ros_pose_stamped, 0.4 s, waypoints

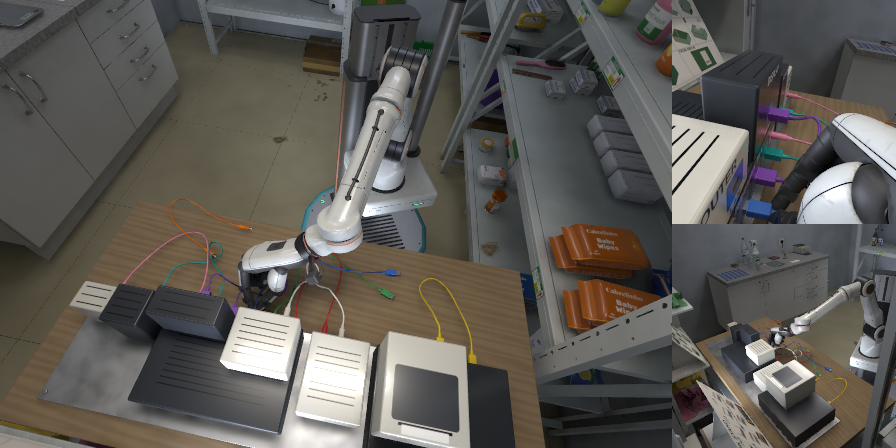R 538 -508 47, 35 -31 -88, -51 -86 10, 0, tips 19 57 176, 23 78 179, 9 63 91, -14 58 81, -31 59 74. Base. Camera 854 -434 810, -54 18 -82, 24 97 5
pose: {position: {x: 0.5382, y: -0.5083, z: 0.0471}, orientation: {x: 0.939, y: -0.245, z: 0.216, w: 0.107}}
gripper: {position: 0.0000}
thumb: {thumb_x: 0.0186, thumb_y: 0.0572, thumb_z: 0.1762}
index: {index_x: 0.0228, index_y: 0.0779, index_z: 0.1788}
middle: {middle_x: 0.0094, middle_y: 0.0627, middle_z: 0.0908}
ring: {ring_x: -0.0143, ring_y: 0.0580, ring_z: 0.0813}
little: {little_x: -0.0307, little_y: 0.0588, little_z: 0.0736}
base: {forward: 0.0000, left: 0.0000, turn_left: 0.000}

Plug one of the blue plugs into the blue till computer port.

pose: {position: {x: 0.5461, y: -0.5098, z: 0.0475}, orientation: {x: 0.939, y: -0.241, z: 0.219, w: 0.107}}
thumb: {thumb_x: 0.0228, thumb_y: 0.0750, thumb_z: 0.1698}
index: {index_x: 0.0259, index_y: 0.0576, index_z: 0.1709}
middle: {middle_x: 0.0094, middle_y: 0.0637, middle_z: 0.0887}
ring: {ring_x: -0.0150, ring_y: 0.0614, ring_z: 0.0792}
little: {little_x: -0.0301, little_y: 0.0589, little_z: 0.0731}
base: {forward: 0.0001, left: -0.0002, turn_left: 0.000}
